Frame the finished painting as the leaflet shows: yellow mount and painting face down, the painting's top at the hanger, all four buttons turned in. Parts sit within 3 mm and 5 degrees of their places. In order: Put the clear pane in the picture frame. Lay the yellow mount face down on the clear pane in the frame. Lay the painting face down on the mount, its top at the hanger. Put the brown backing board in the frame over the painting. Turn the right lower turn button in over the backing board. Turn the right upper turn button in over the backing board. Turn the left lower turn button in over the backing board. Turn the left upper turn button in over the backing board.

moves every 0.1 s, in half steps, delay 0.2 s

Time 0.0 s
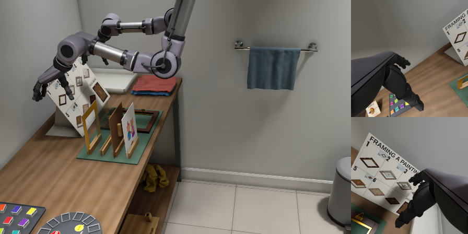C531 R396677693500600500402500520096t515488623i526605624m505606625r484606622l460602603e498620670 L387657566500600500598500480096t515512623i526395624m505394625r484394622l460398603e489625556

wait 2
Rr501490501l500498501
Rr504458494l505476507
Rr505437467l511447495
Rr504448447l512439467
Rr501477457l507461453
Rr500496478l502489465
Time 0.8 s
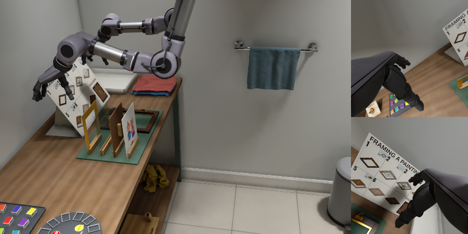C531 R396677693500600500402500520096t515488623i526605624m505606625r489551604l469562606e498620670 L387657566500600500598500480096t515512623i526395624m505394625r484394622l460398603e489625556

Rr500499493l499502485
Rr500500495l500501494
R507500508498504499500t500503501i500497501m500496500
R516502518498510496500t500507501i499493501m500493500r500501498
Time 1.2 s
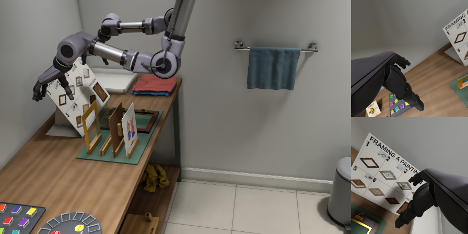C531 R396677693500600500402500520096t515488623i526605624m505606625r489539569l473538563e498620670 L387657566500600500598500480096t515512623i526395624m505394625r484394622l460398603e489625556

R533504539497520495500t500510501i499490501m500490500
R552504560496532492500t500511501i499490500m500489500
R570502579495544491500t500510500i499490500m500489500
R583502592494552488500t500511500i499490500m500489500
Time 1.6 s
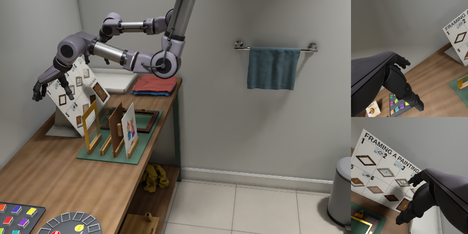C531 R401677699502600498405503530086t515496624i525596626m505598625r489540566l473537560e502622672 L387656566500600500598500480096t515512623i526395624m505394625r484394622l460398603e489625556

R592502600496558489500t500511500i499489500m500489500
R596500601498560490500t500511500i499490500m500489500
R597500599501560493500t500511500i499490500m500489500
R599500600504562495500t500510500m500490500
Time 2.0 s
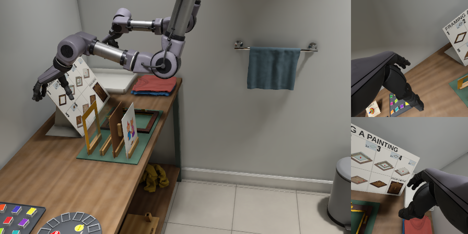C531 R419677718508599492423511563059t515509625i524583626m505584625r489540566l473537560e512627681 L387657566500600500598500480096t515512623i526395624m505394625r484394622l460398603e489625556

R598498595507564498500t500508500i500495500m500495500
R603496596510566500500t500502500i500496500m500497500
R595494586513560503500
R582490574515552504500t500506499i500495499m500495499r500500499l500500499
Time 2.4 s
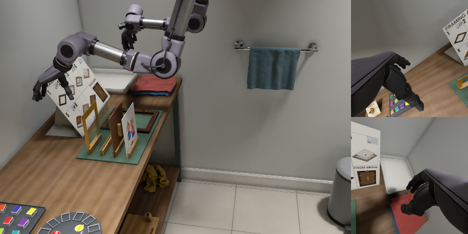C531 R440677738506599491459510591038t515520625i523575626m505573625r489540566l473537560e525629692 L387657566500600500598500480096t515512623i526395624m505394625r484394622l460398603e489625556

R564488557512542504500t500501500i500499500m500499500r500500499
R543488539507528503500t500501500r500499500
R524492522504516501500r500500501
R509498508503506500500l500500501
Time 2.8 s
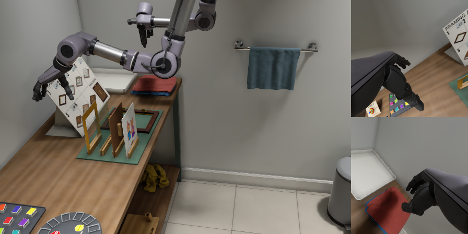C531 R455675753500600498492502600033t515523624i523571625m505571625r489540566l473537559e534628699 L387657566500600500598500480096t515512623i526395624m505394625r484394622l460398603e489625556

hold
hold
hold
B500500502
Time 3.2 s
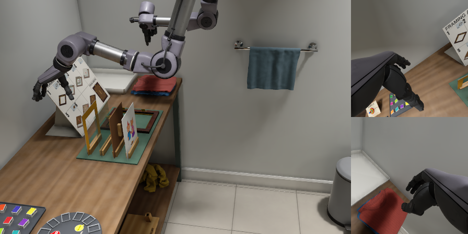C531 R457674755500600500497500600035t515522624i523572626m505572625r489540567l473537560e535628700 L387657566500600500598500480096t515512623i526395624m505394625r484394622l460398603e489625556

B499499508
B497498516
B495498524
B494497532
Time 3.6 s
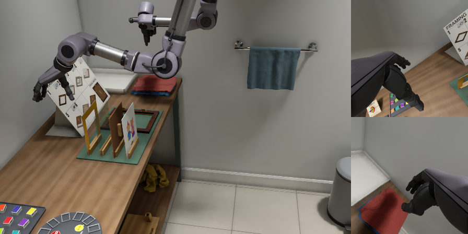C531 R455674753500600500495500600035t515522624i523572626m505572625r489540567l473537560e534628700 L388656563500600500598500482096t515512623i526395624m505394625r484394622l460398603e491625556

B493496540
B491495547
B490494554
B489494559
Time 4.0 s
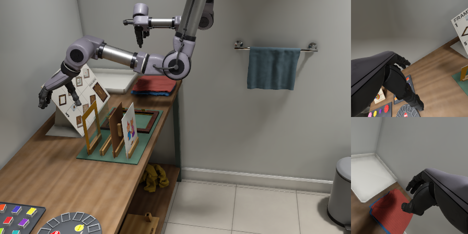C531 R444674744500600500484500599035t515522624i523572626m505572625r489540567l473537560e528628700 L399656548500600500600500493096t515512623i526395624m505394625r484394622l460398603e502625552

B488493566
B487493569
B486492576
B486491579
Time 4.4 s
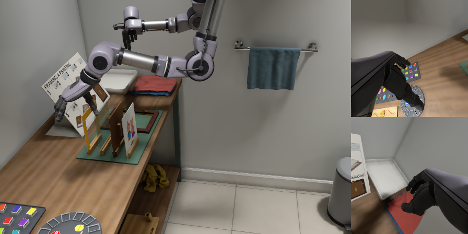C531 R429674727500600500466500594035t515522624i523572626m505572625r489540567l473537560e520628699 L421656526500600500599500512096t515512623i526395624m505394625r484394622l460398603e522625549

B485491584
B485491586
B484491587
B484490585
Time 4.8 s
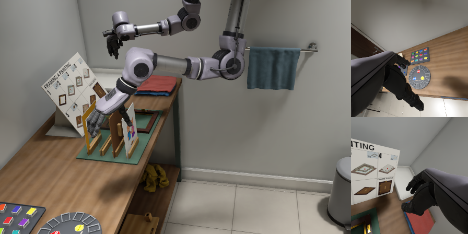C531 R415674701500600500445500583035t515522624i523572626m505572625r489540567l473537560e510628696 L455657504500600500594500535096t515512623i526395624m505394625r484394622l460398603e547625550

B484490587
B485491586
B485491584
B485491581
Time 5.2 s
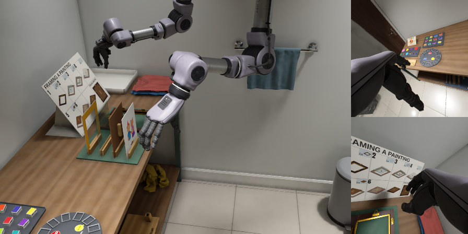C531 R407674672500600500426500567035t515522624i523572626m505572625r489540567l473537560e500628690 L495657490500600500582500557096t515512623i526395624m505394625r484394622l460398603e573625558

B486491578
B487492576
B487492572
B488493566
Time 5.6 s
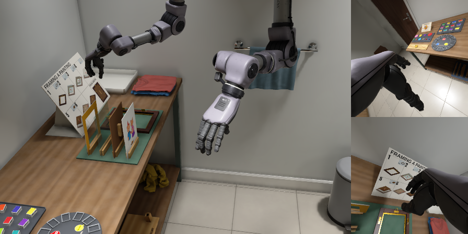C531 R406674643500600500412500548035t515522624i523572626m505572625r489540567l473537560e492628682 L533657487500600500567500575096t515512623i526395624m505394625r484394622l460398603e593625571

B489494560
B490495554
B491495547
B493496540
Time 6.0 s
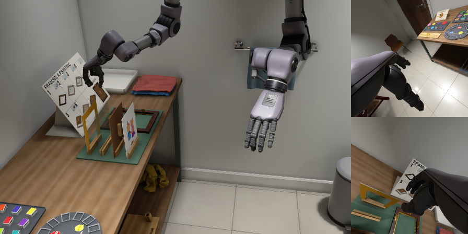C531 R410674621500600500405500531035t515522624i523572626m505572625r489540567l473537560e488628676 L563656491500600500552500585096t515512623i526395624m505394625r484394622l460398603e607625584

B494497533
B495498525
B497498517
B499499509
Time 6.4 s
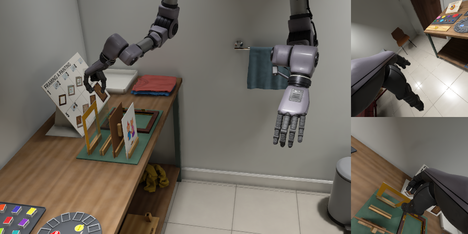C531 R414674610500600500402500522035t515522624i523572626m505572625r489540567l473537560e486628671 L580656495500600500543500590096t515512623i526395624m505394625r484394622l460398603e614625592

hold
hold
hold
hold
